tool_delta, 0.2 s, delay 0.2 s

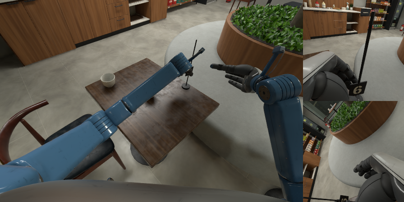R 339 410 584, -61 26 75, 77 42 48, 136, tips 21 -15 175, 30 148 177, 6 149 178, -18 150 173, -40 147 146. L 224 547 736, 57 77 28, 44 0 -90, 26, tips 22 -43 177, 30 -90 178, 6 -91 178, -18 -91 173, -39 -94 155. Camera 1429, 0 74 67, 100 0 0

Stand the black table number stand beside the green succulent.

R500500500500500500500 L500500499500500500493t500495499i500504499m500502500r500506500l500505500
